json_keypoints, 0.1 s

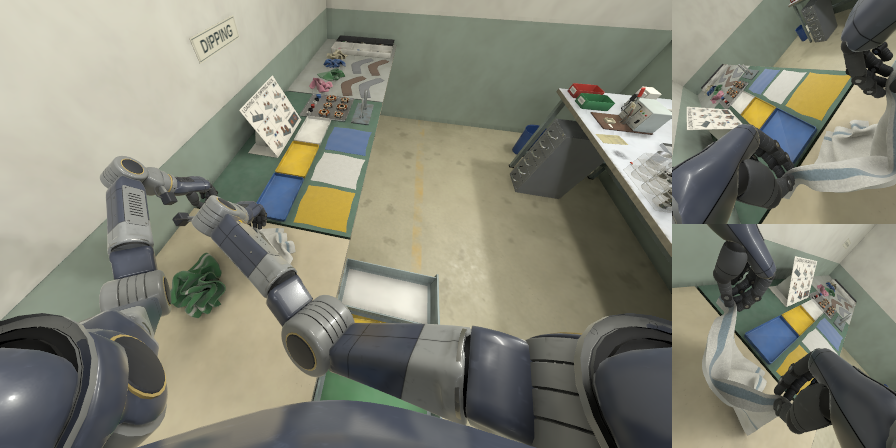R 494 265 1082, 0 0 -100, 100 5 0, 2, tips 15 40 123, 21 57 125, 4 56 125, -13 52 122, -28 53 109. L 585 418 1080, -1 0 -100, -80 61 1, 0, tips 15 -41 123, 21 -57 125, 4 -55 124, -12 -51 122, -28 -53 109. Base. Head 0 54. Camera 107 4 1651, 58 0 -81, 0 -100 0
{"right": {"points": [493.7, 265.3, 1201.8, 482.9, 264.7, 1081.8, 504.7, 265.9, 1081.8], "thumb": [14.7, 40.0, 122.6], "index": [21.3, 57.2, 125.1], "middle": [4.0, 56.3, 125.0], "ring": [-12.6, 51.8, 121.7], "little": [-27.8, 53.1, 109.1]}, "left": {"points": [585.3, 417.8, 1200.4, 576.6, 424.3, 1080.5, 592.6, 412.1, 1080.4], "thumb": [15.3, -40.7, 122.6], "index": [21.5, -56.5, 125.3], "middle": [4.3, -55.1, 124.3], "ring": [-12.2, -51.0, 121.6], "little": [-27.7, -52.8, 109.1]}, "base": [0.0, 0.0, 0.000], "head": [0.000, 0.950]}

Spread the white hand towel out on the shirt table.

{"right": {"points": [493.7, 265.1, 1202.7, 483.8, 264.6, 1082.7, 503.8, 265.6, 1082.7], "thumb": [17.3, 53.1, 117.4], "index": [20.1, 49.1, 121.8], "middle": [4.4, 51.6, 122.8], "ring": [-12.5, 51.7, 121.1], "little": [-27.7, 53.0, 109.1]}, "left": {"points": [585.3, 418.0, 1201.2, 576.6, 424.5, 1081.3, 592.5, 412.3, 1081.2], "thumb": [16.6, -53.6, 117.5], "index": [20.5, -46.3, 121.4], "middle": [4.2, -52.9, 123.2], "ring": [-12.2, -51.6, 121.6], "little": [-27.6, -52.7, 109.1]}, "base": [0.0, -0.1, 0.000], "head": [0.002, 0.950]}
